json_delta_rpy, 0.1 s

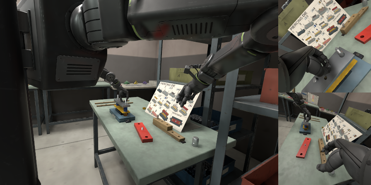R 423 -258 230, -21 31 -93, 82 57 0, 40, tips 12 13 105, 20 65 106, 5 66 106, -8 34 55, -17 33 50. L 554 233 130, -2 -1 -100, -83 56 1, 13, tips 13 -25 105, 20 -52 106, 6 -49 106, -8 -35 50, -18 -34 45. Base. Camera -130 -477 372, 76 63 -18, 64 -77 4

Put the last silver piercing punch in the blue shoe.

{"right": {"grip": 0.50}, "left": {"grip": 0.30, "thumb": {"thumb_x": 0.0, "thumb_y": -1.4, "thumb_z": 0.0}, "ring": {"ring_x": 0.0, "ring_y": 2.0, "ring_z": 1.0}, "little": {"little_x": 0.8, "little_y": 1.0, "little_z": 1.9}}}
